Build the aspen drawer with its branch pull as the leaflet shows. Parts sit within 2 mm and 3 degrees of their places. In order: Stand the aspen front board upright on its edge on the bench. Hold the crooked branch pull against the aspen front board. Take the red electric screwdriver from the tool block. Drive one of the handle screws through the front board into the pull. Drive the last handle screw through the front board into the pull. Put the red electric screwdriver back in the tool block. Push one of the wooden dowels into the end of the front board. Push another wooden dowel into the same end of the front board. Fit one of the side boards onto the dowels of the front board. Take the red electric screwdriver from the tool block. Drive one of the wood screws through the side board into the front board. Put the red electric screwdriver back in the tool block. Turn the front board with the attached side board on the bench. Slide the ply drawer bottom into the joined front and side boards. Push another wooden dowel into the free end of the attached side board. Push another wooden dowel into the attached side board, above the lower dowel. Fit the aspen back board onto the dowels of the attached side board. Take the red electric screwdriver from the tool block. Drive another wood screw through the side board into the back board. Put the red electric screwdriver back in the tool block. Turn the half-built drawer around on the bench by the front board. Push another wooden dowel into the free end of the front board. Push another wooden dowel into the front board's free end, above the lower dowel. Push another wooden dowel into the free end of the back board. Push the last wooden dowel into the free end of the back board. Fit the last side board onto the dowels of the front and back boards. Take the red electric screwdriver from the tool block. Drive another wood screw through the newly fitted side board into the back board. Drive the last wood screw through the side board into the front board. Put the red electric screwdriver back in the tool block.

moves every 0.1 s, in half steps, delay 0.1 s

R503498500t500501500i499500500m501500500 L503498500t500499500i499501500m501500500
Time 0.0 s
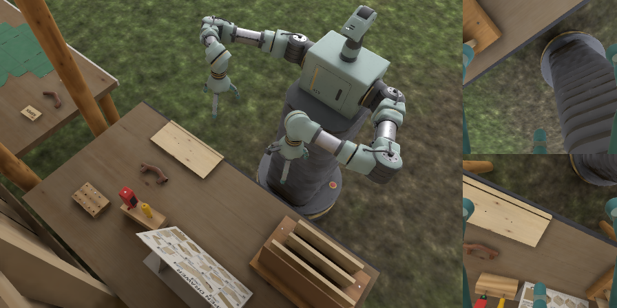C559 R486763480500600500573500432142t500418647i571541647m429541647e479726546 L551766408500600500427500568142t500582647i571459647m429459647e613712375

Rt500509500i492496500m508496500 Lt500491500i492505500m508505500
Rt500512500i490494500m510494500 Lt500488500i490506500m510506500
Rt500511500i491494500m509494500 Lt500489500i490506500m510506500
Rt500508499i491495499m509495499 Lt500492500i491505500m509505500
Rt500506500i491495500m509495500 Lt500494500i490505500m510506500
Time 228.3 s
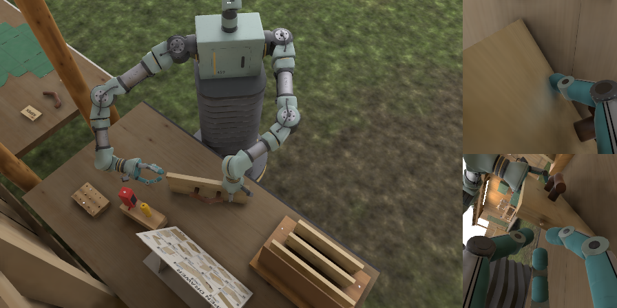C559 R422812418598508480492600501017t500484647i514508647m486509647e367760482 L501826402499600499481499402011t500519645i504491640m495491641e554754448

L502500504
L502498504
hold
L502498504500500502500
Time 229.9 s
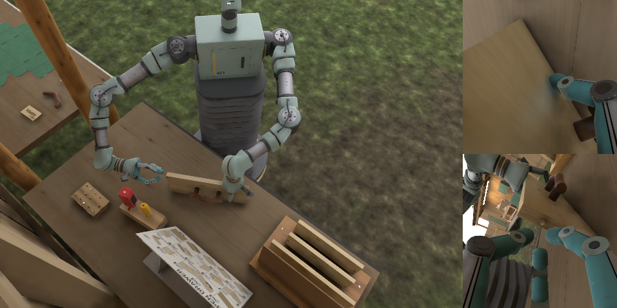C559 R421811418598509481491600501018t500483647i514508647m485509647e366760483 L501826402499600499482499402011t500519645i504491640m495491641e555753448

R539396494t500475500i522513500m478513500 L502492504t500502500i501499500m499499500
R570388499495498506500t500474500i524514500m476514500 L502484504t500503500i502499500m498499500
R600396508496496500500 L502468502t500503500i503499500m498499500
R625416518498498496500i510506499 L502442502t500513500i516494503m485494503
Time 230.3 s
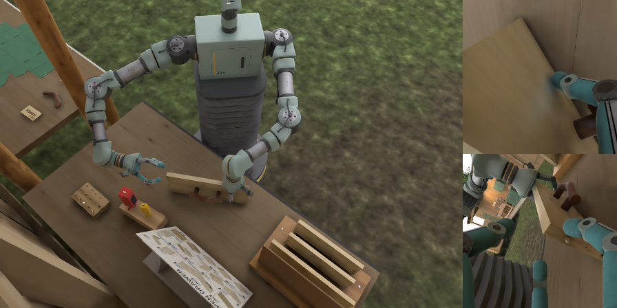C559 R426799416597512481487599500068t500457647i536521647m465521647e362752486 L500826402499600499481499402016t500523646i506489641m492489642e555753448

R634436527501500492500 L504416502t500522500i526490505m475490504
R620458530503502492500 L504392504t500527501i533486505m468486504
R596472527505502494500 L506376505t500519500i527489503m474489502
R560484520 L514370505t500510500
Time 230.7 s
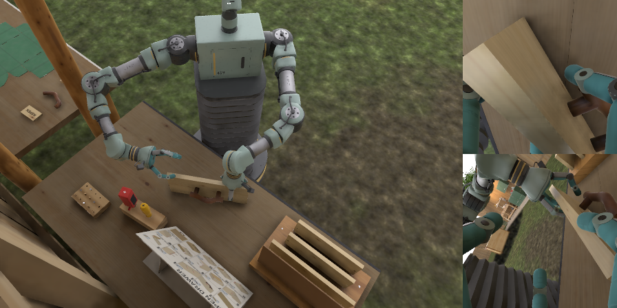C559 R444788419598510481490600499089t500448647i546526647m455526647e361748487 L501816402498600499481498402058t500543646i528481646m471481646e557747447

L529372507m492497500
L555388509i504498500
L577406512m498499500
L581430512
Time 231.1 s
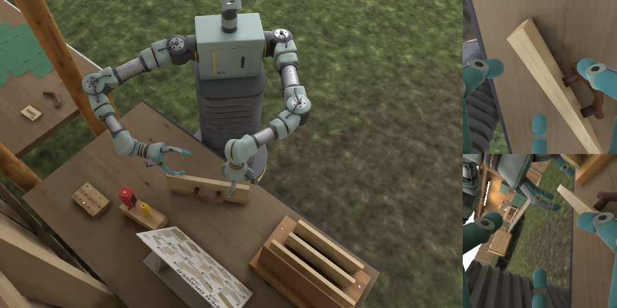C559 R451787421598509481491600501089t500448647i546526647m455526647e361749487 L504797403498600499481498402088t500553646i545474647m455474647e561734447

L573450511
L547470509
L527484507
hold
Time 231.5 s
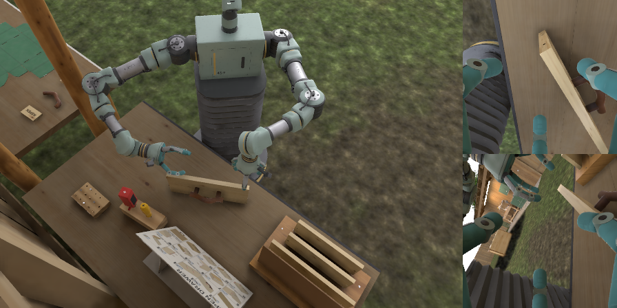C559 R452786421598509481491600501089t500448647i546526647m455526647e362749486 L515788404498600499481498402090t500553646i546473647m454474646e572728449

hold
hold
hold
hold
B504504502
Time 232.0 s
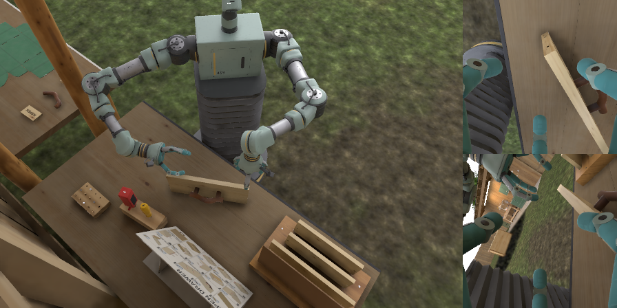C559 R451787421598509481491600501089t500448647i546526647m455526647e361749487 L516788404498600499481499402090t500553646i546473647m454474646e573727449

B511510506
B520518511
B528526516
B536534520
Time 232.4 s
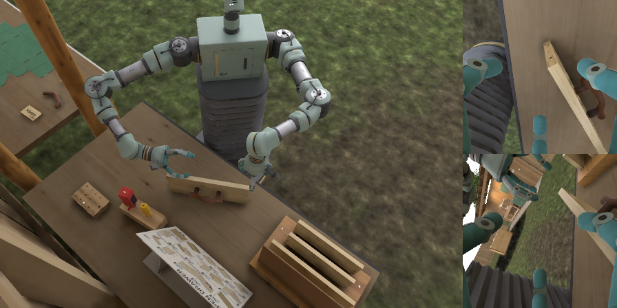C559 R458786416598508483492600501089t500447647i546526647m455526647e366749481 L523787401499600499483498401090t500553646i546473647m454474646e578728447

B542540523
B547544526
B550547528
B552549530
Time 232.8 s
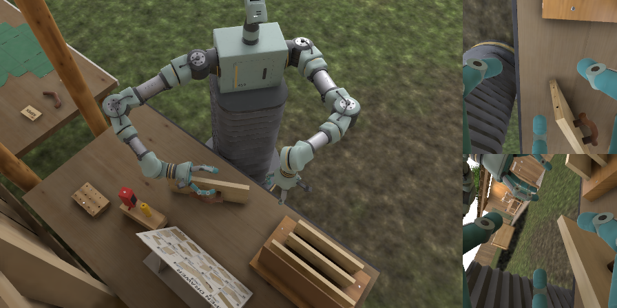C559 R486787398599509489491600501089t500447647i546526647m455526647e387749459 L552788387498600499490499401090t500553646i546473647m454474646e601728438

B552550530
B552550530
L501496504 B551549529
B548546527
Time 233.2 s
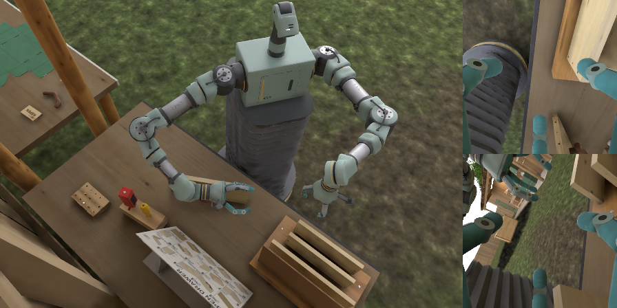C559 R519787380600509497491600500089t500447647i546526647m455526647e416749432 L586788374498600499498499400090t500553646i546473647m454474646e631727429

B543541525
B537534521
R496496505 B530528517
B522521512
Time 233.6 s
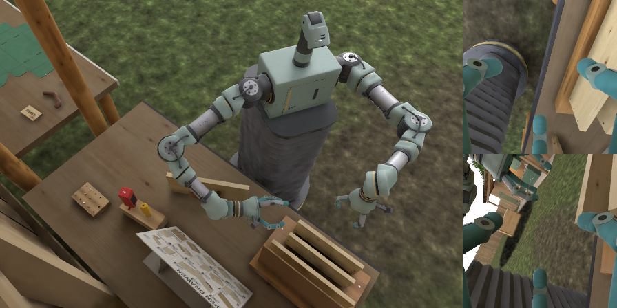C559 R548787367600509504491600499089t500447647i546526647m455526647e442749412 L615788365498600499505499400090t500553646i546473647m454474646e657727423

B514513508
hold
hold
hold
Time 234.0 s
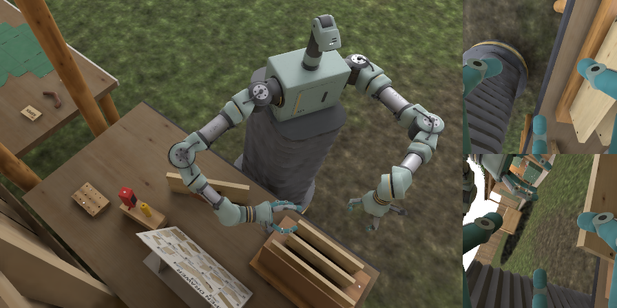C559 R557786364599509506491600499089t500447647i546526647m455526647e452749404 L624788363498600499507499400090t500553646i546473647m454474646e667727421

hold
hold
hold
hold
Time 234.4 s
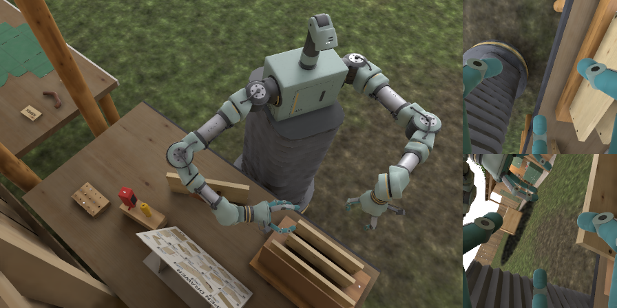C559 R556787364599509506492600499089t500447647i546526647m455526647e452749404 L622788363499600499507499400090t500553646i546473647m454474646e666727421

hold
hold
R501492504508500496500
R503488503516500491500 L501498503
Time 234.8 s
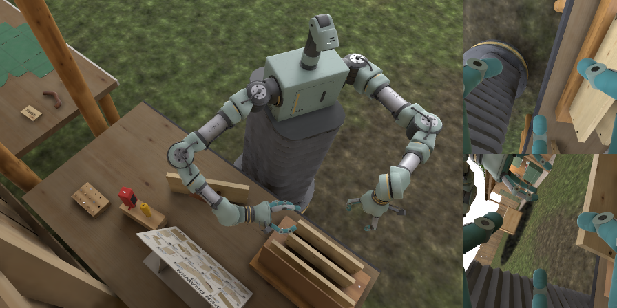C559 R556786364599509506491600499089t500447647i546526647m455526647e453749404 L623788363499600499507499400090t500553646i546473647m454474646e666727421

R506478502532500482500
R506470502548500473500
R506464502559500466500
R506462502565500462500
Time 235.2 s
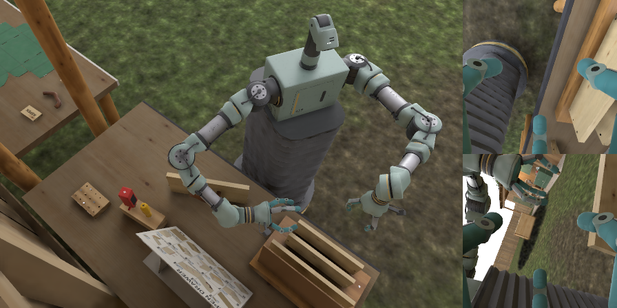C559 R556784364600499507500599515089t500447647i546526647m455526647e453750404 L623788363499600499507499400090t500553646i546473647m454474646e666727421

R504460499568502461500
R504460495569502462500
R502460490570502460500
R500460487570502460500
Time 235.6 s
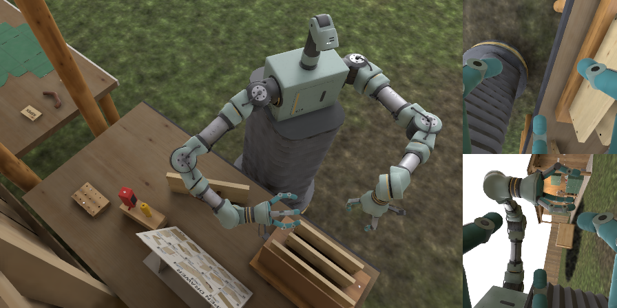C559 R557777363597478502519586548089t500447647i546526647m455526647e455754403 L623788363499600499507499400090t500553646i546473647m454474646e666727421

R499460485570504460500
R498462482570504460500
R497464480569506462500
R496466475568506461500
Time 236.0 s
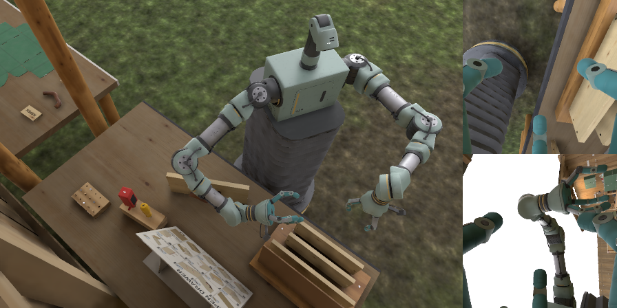C559 R556771360591460488535557574089t500447647i546526647m455526647e455757403 L623788363499600499507499400090t500553646i546473647m454474646e666727421

R495468473568508461500
R495470468570510460500
R493474466570510460500
R493474466570510460500
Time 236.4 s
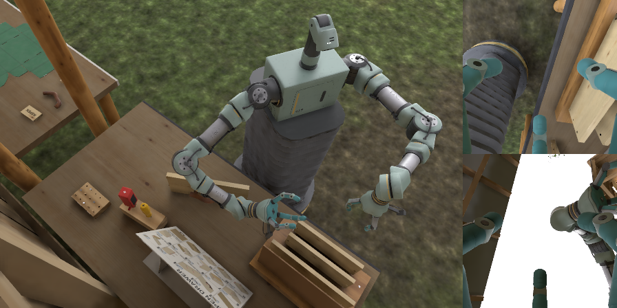C559 R555767355580450468546520586089t500447647i546527647m455526647e456760404 L623788363499600499507499400090t500553646i546473647m454474646e666727421

R492478463568512459500
R493480461568514461500e508510496
R494484459569516462500
R494486459569516462500
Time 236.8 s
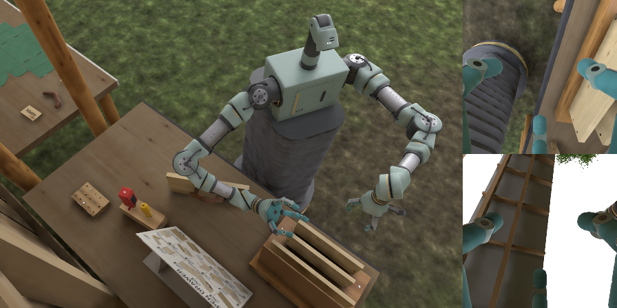C559 R554764348567450446551479583089t500447647i546527647m455526647e456763405 L623788363499600499507499400090t500553646i546473647m454474646e666727421

R495488460569516462500
R495492460569518463500
R497496461568520465500
R499502461570522466500
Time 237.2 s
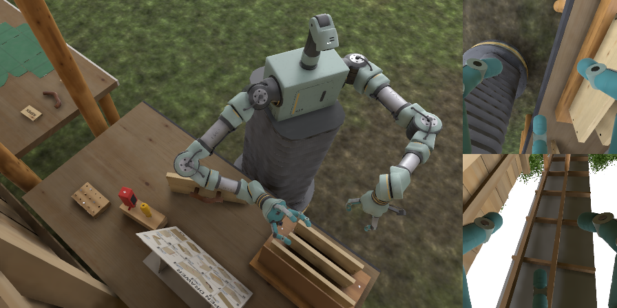C559 R552762341552461424550442564089t500447647i546527647m455526647e457764405 L623788363499600499507499400090t500553646i546473647m454474646e666727421

R502506465570524466500
R504508465572524467500e538506465
R507512470571526469500
R510516472570526470500
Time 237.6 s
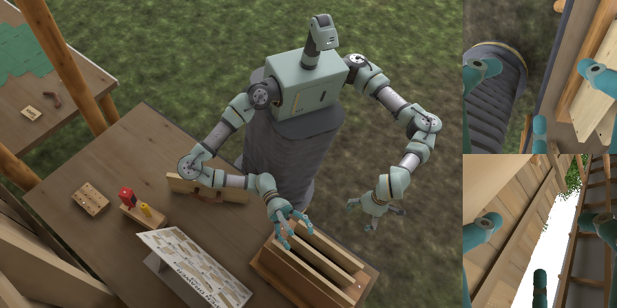C559 R552764334537483409542416533089t500447647i546527647m455526647e461766402 L623788363499600499507499400090t500553646i546473647m454474646e666727421

R513520477572528473500
R516522480571530475500
R519526483572532477500e582510445
R524528487571534479500e594506441
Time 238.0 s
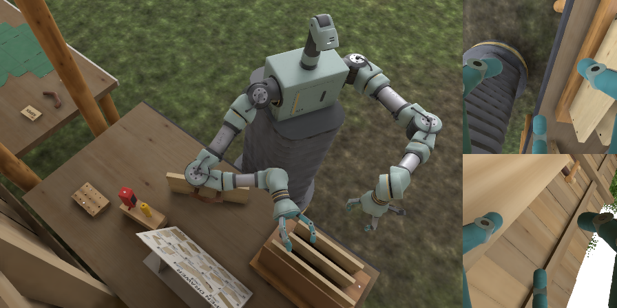C559 R552767329523513403531405495089t500447647i546527646m455526647e468767395 L623788363499600499507499400090t500553646i546473647m454474646e666727421

R528530493571534481500e602506442
R533532497570536483500e610506444
R537534503570538483500e617502447
R545534506569540485500
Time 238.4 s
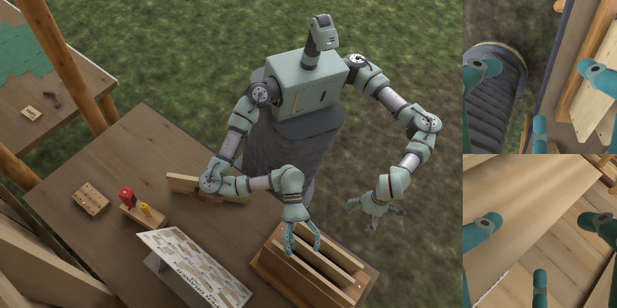C559 R556773328509545411517411457089t500447647i546527646m455526647e482768387 L623788363499600499507499400090t500553646i546473647m454474646e666727421

R552536510569540487500
R558536515566540488500e607450452
R564536517566544488500e598426453
R569536521564546487500e592410457
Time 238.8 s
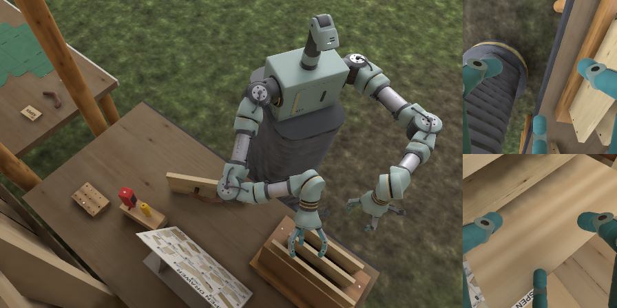C559 R563780329497573432498432427089t500447647i546527646m455526647e499766380 L623788363499600499507499400090t500553646i546473647m454474646e666727421

R575538523563550485500e594414464
R580536525559552483500
R591538525558554481500
R599538526555554478500
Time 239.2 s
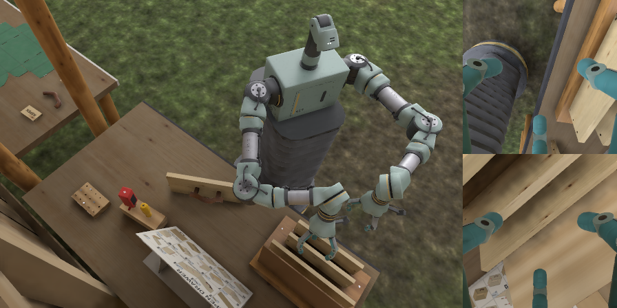C559 R574787332489591460474459413089t500447647i546527646m455526647e513753373 L623788363499600499507499400090t500553646i546473647m454474646e666727421

R606538524552554474500
R607536522548550475500
R592530517540542478500e600508513
R574522514530532481500e581510512
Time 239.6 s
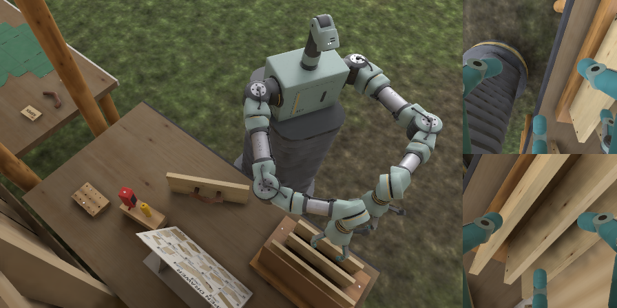C559 R589794336494599489447487416089t500447647i546527646m455526647e529749373 L623788363499600499507499400090t500553646i546473647m454474646e666727421

R545512510517522487500e552512510
hold
hold
hold
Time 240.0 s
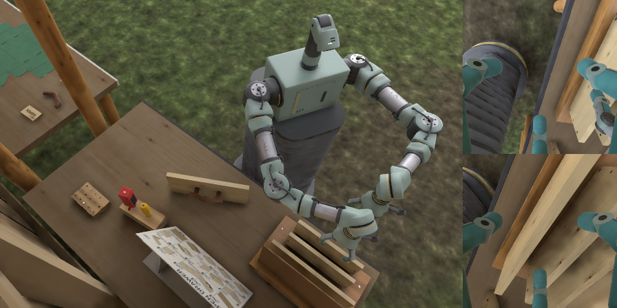C559 R597796337500600500436500423089t500447647i546527646m455526647e538750374 L623788363499600498507499400090t500553646i546473647m454474646e666727421

hold
R499510502
R497526501
R496556501
R496580501
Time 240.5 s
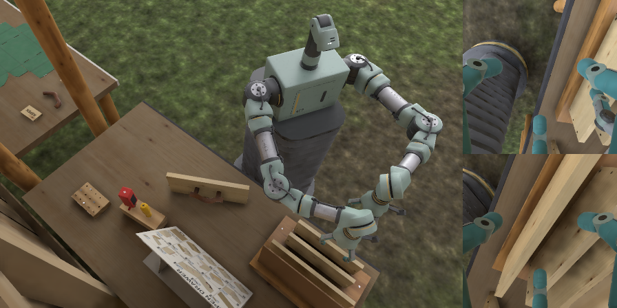C559 R597797337500600500436500423089t500447647i546527646m455526647e538751374 L623788363499600499507499400090t500553646i546473647m454474646e666727421

R497600503
R499606504
R499600504
R499586504
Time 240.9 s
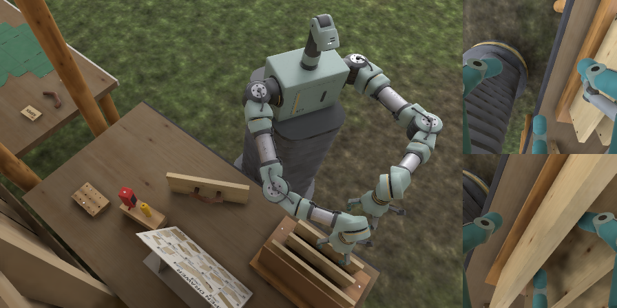C559 R597811337500600500436500423089t500447647i546527646m455526647e538760376 L623788363499600499507499400090t500553646i546473647m454474646e666727421

R501564504
R502544507
R502528507
R502516507
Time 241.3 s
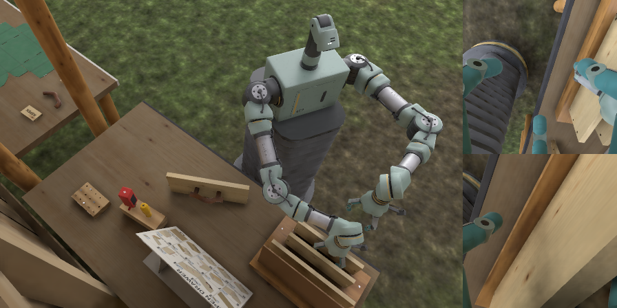C559 R597822337500600500436500423089t500447647i546527646m455526647e539766378 L623788363499600499507499400090t500553646i546473647m454474646e666727421

R501508504500500500500
hold
hold
hold
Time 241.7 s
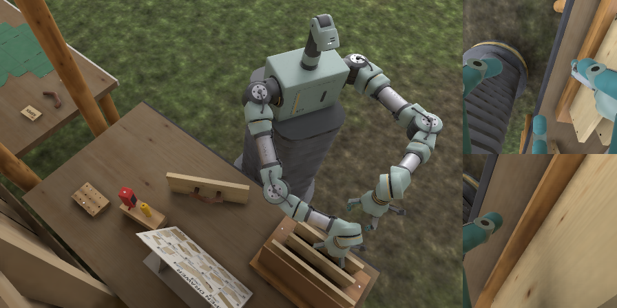C559 R597825338500600500436500423089t500447647i546527646m455526647e540767379 L623788363499600499507499400090t500553646i546473647m454474646e666727421

hold
hold
hold
R497496503
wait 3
R499496504t500511500i492495500m508495500
Rt500532500i480488501m520488501
Rt500531500i481489502m519489502
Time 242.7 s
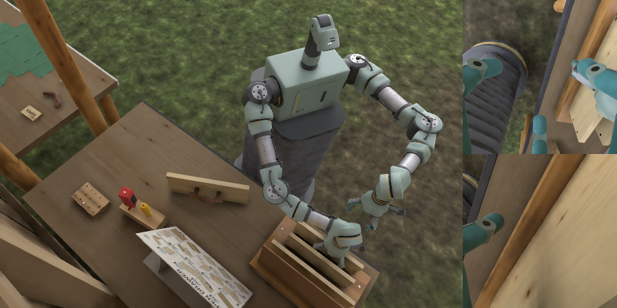C559 R597825338500600500436500423081t500453647i543525647m458525647e539768379 L623788363499600499507499400090t500553646i546473647m454474646e666727421

Rt500534494i482489501m518489501
Rt500534488i483490499m517490499
Rt500530487i484491497m520488496
Rt500531483i480487494m520486494
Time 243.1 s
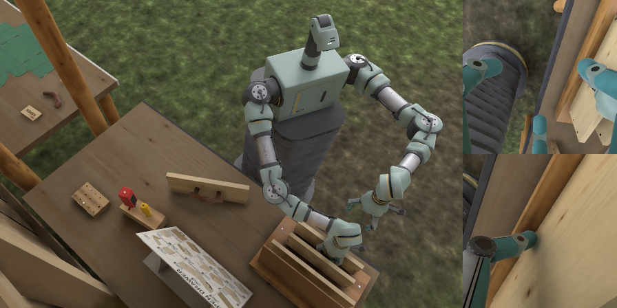C559 R597825338500600500436500423027t500490644i522516649m478516649e539768379 L623788363499600499507499400090t500553646i546473647m454474646e666727421

Rt500532480i482484494m518483493
Rt500532478i488483495m511482495
Ri494482496m506482495
Ri498482497m503481496
Ri500482497m501481496
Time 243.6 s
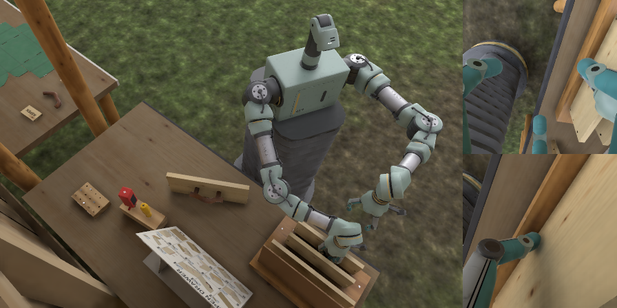C559 R598825338501600500436501423019t500493645i514518649m486518650e539768379 L623788363499600498507499400090t500553646i546473647m454474646e666727421

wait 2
R496494501
R494488500
R494476500
R496464499
R496446499
R496430501
